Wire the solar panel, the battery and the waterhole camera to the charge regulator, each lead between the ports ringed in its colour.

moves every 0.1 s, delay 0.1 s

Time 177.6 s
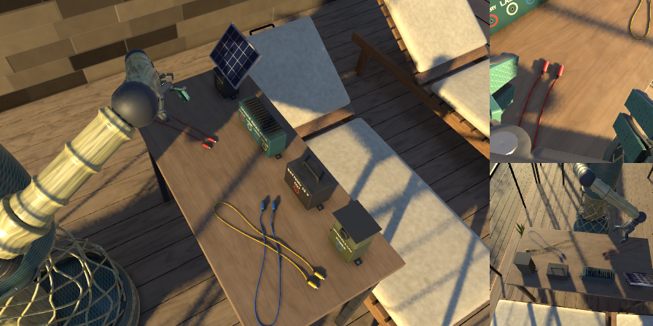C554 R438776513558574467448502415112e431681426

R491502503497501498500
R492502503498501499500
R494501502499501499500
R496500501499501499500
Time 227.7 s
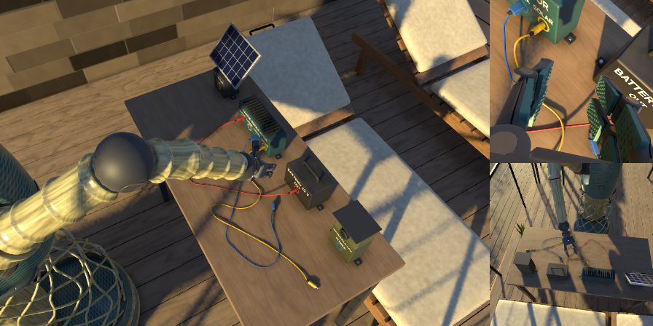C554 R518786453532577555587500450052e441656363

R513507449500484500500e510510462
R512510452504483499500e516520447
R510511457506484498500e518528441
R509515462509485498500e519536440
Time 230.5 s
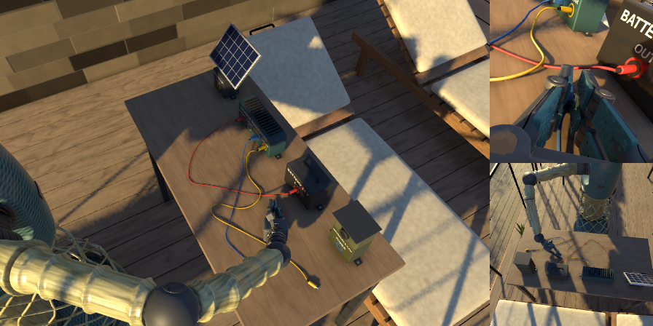C554 R526813428502534594600500498009e460715310

hold
hold
R501490499497501499500
R502479497494503498500
R503472493491504496500
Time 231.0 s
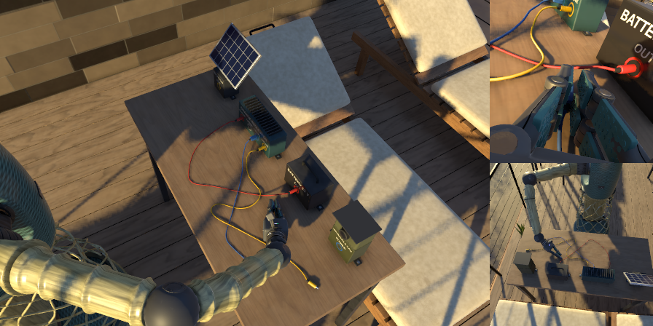C554 R527812428503535594600500497009e460713310

R503471490489506495500
R504473488488507493500
R505477487487508491500
R505481486486508491500
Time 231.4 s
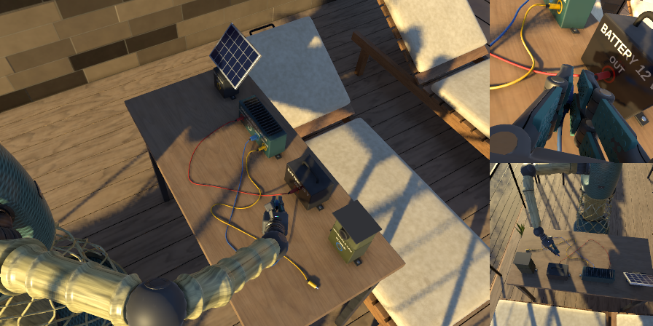C554 R529800424514548587599491489009e455698306

R505483485486508491500
R506486485486507491500
R506488484486507491500
R507490483485507490500
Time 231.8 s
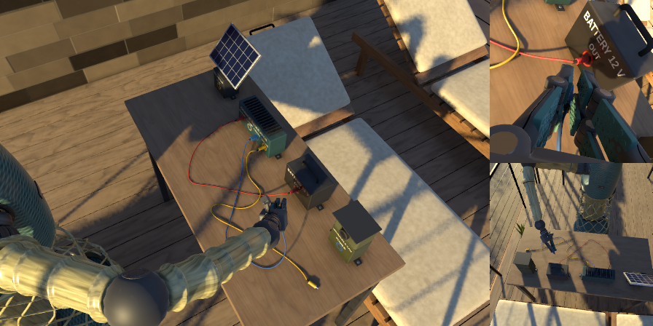C554 R531792417531561573595475481009e449683306

R507492482485506490500
R508493481485506490500
R508494480486505489500
R508497478486505488500
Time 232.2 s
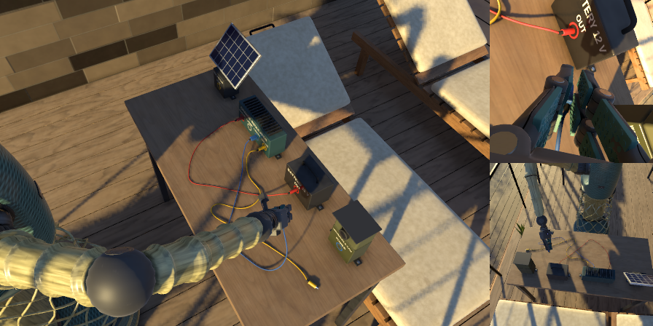C554 R534789409547569555588457480009e444670312

R508500477487505488500
R509502476488504487500
R509504477489503486500
R508506477490503484500
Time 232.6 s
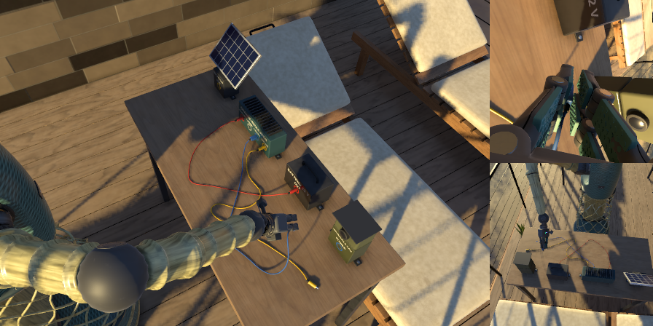C554 R538788398562568538577438484009e442668311

R508507478491503484500
R508508480491503484500
R508510482491503484500
R510511485491504484500
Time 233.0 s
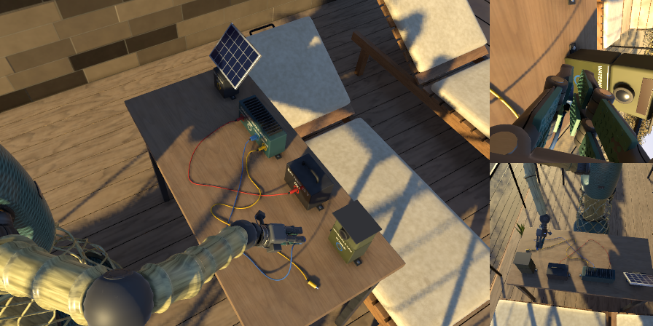C554 R542791388578557526560420492009e444677302

R512513485491504484500
R513514489492504484500
R514515492493504484500
R515516496494504485500
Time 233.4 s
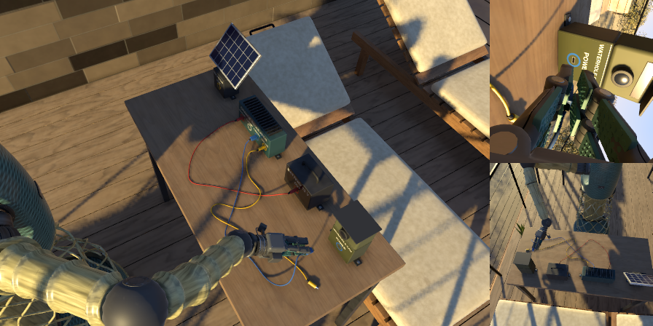C554 R547796382591539515540408500009e450688303

R515515500495503486500
R512513503496502488500
R509510504498502491500
R505505503499501495500
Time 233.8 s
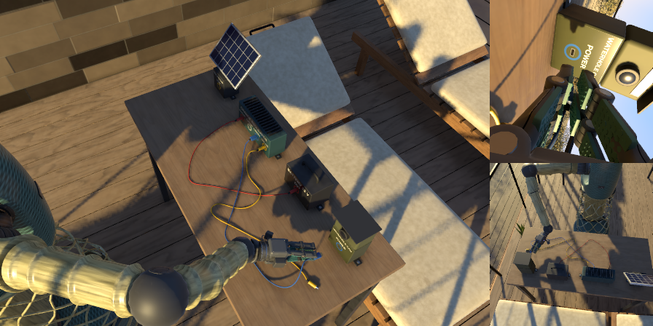C554 R554803381598521508520402507009e457698313

hold
R499499500
hold
R501500501
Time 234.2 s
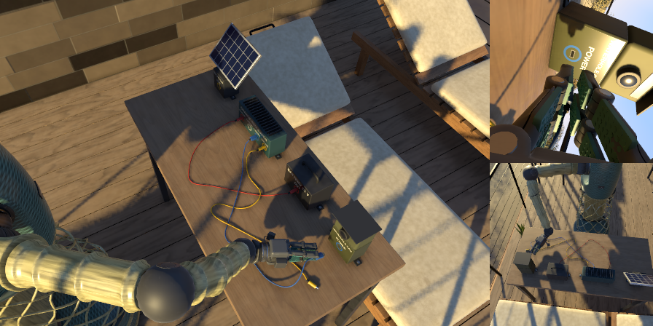C554 R555805382598516507516402507009e459701315

R507503504501498498500
R513507507502496496500
R517510509503495495500
R520509511503495494500
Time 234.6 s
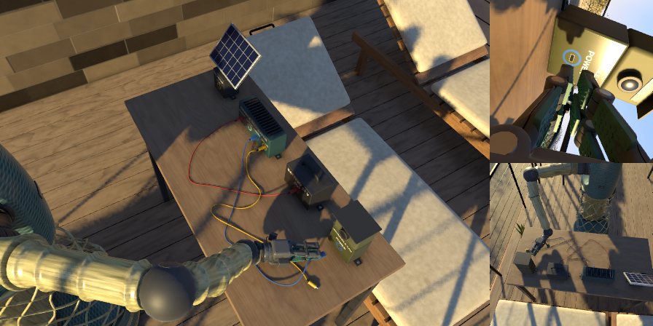C554 R558806384599513510513401506009e460704317

R518506510502496495500
R514503509501497497500
R510500507501498499500
R508499505
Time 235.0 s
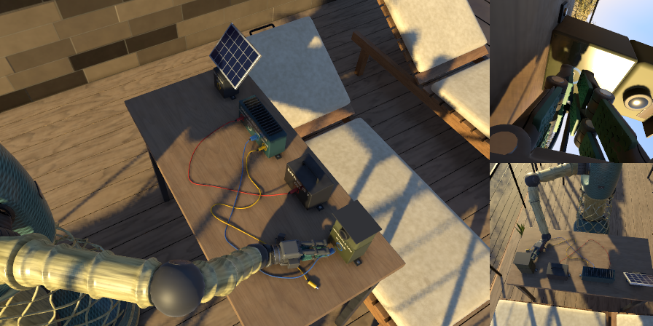C554 R566810388599506516506400504009e463711321

R506500504
R504499504
R501498503
R500497503
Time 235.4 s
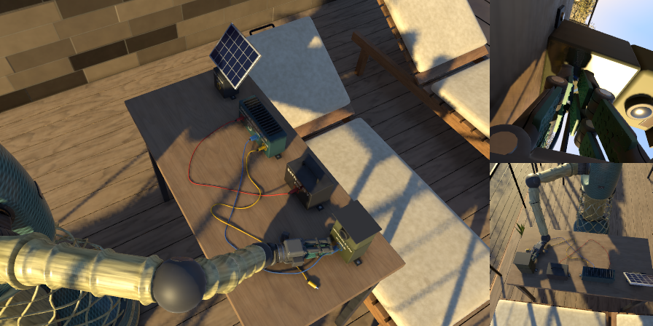C554 R569810389598506516506400503009e464712323

R501497501
R502497499
R503499498
R502501499
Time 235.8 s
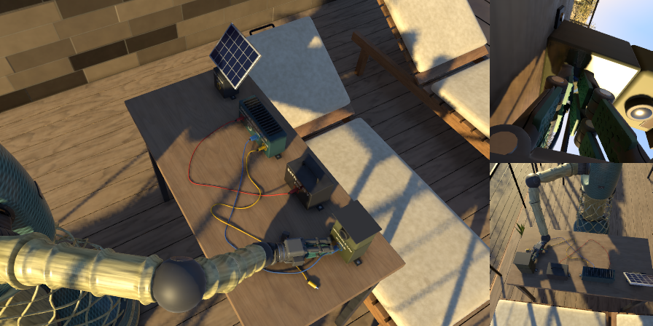C554 R569810389598507517507400503009e463711323

R501501502
R500501504
R501499504
R502498503
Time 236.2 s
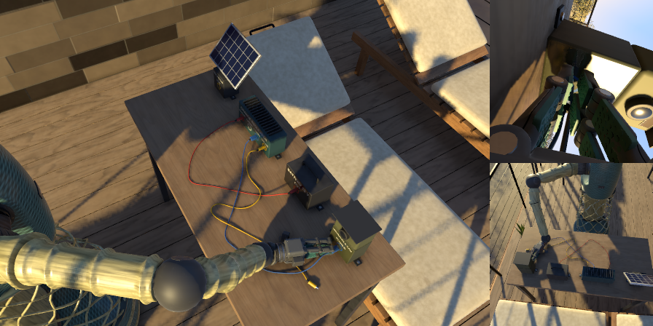C554 R569810389599506516505400503009e464712324

R506498504
R509499505
R510499506
R512499507
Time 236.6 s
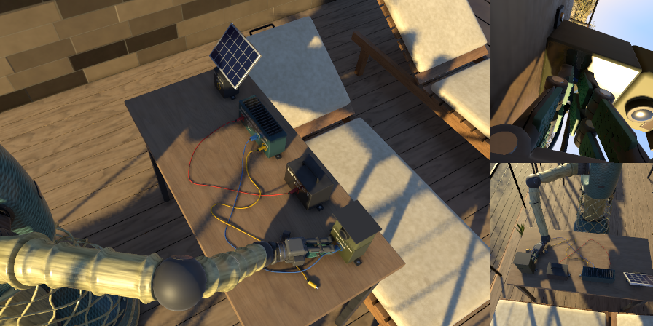C554 R570810390599506516506400503009e464712325

hold
R509498505
hold
R509498506
R508498506
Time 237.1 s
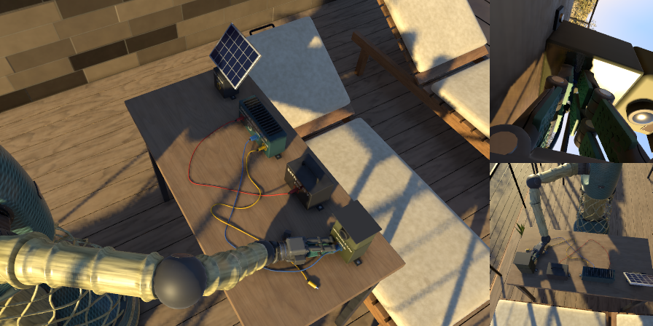C554 R571810390599507515506400503009e464713326

R506498504
R503498501
R500498500
R498498500
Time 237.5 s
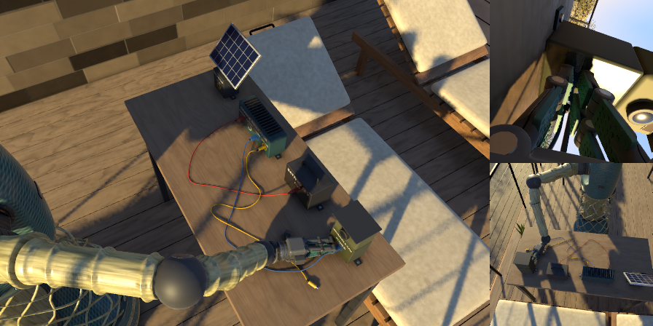C554 R571810390599506516506400503009e464712325

hold
hold
R499499501500500500500
hold
hold
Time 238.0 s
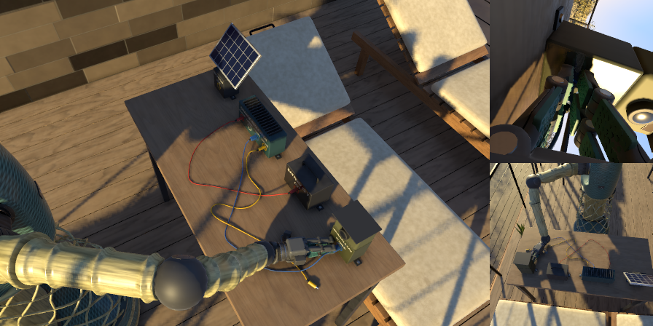C554 R571810390599506516506400503009e464712325

hold
R499499500500500500518
hold
hold
hold
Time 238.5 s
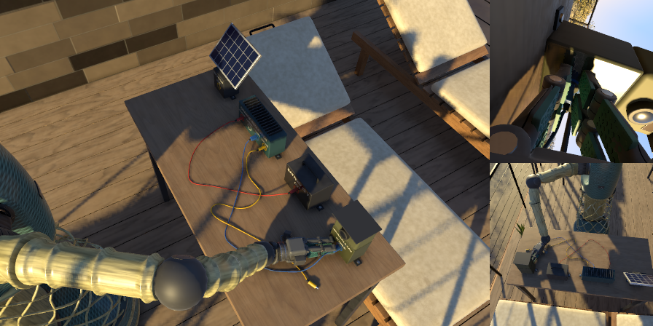C554 R571810390599506516506400503021e464712324

R499499502
hold
hold
hold
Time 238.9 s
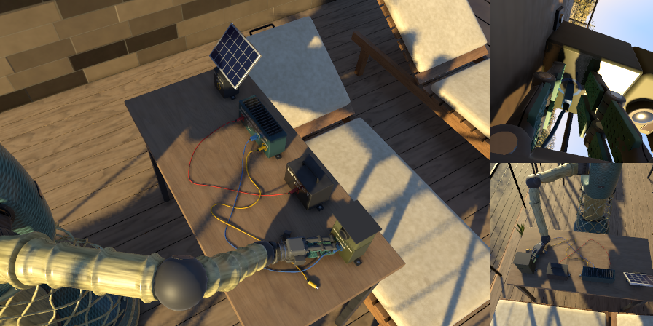C554 R570810390599506516506400503027e464712325

R489497500500500501500
R477494500501501504500
R471487499504503508500
R472483499506505511525
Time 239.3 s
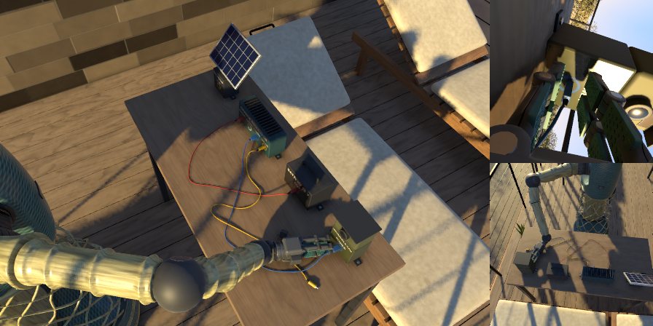C554 R566809390598509516509400502027e463710322

R478482499508507513500
R485483499509509514500
R490484499509510514500
R493486499509511513500
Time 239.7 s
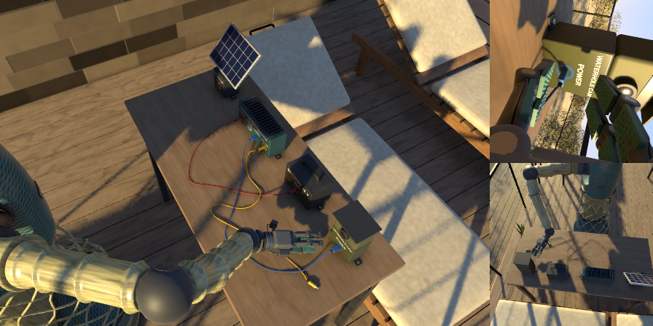C554 R556802389596525508526404489052e458700314

R495487497509512512500
R496488497509513512500
R497488497509513511500
R498489497509514511500
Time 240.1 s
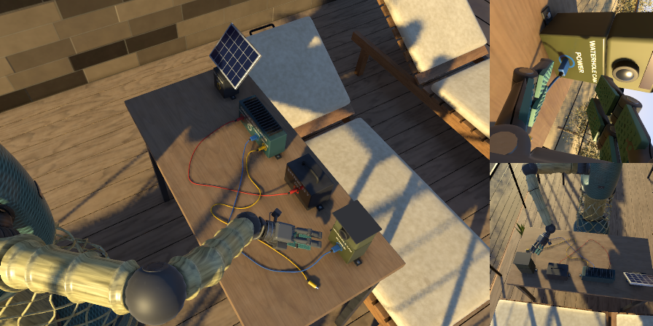C554 R554796388591542496539413470052e455693313

R498490497509514510500
R498490497509514510500
R499491496509514509500
R499491495509515508500
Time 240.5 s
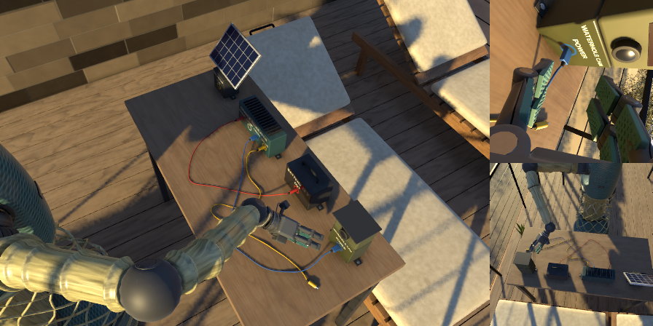C554 R553792387581557486543425450052e454689313

R498493495510515507500
R498494494510515506500
R498494494510515505500
R498495494510516503500
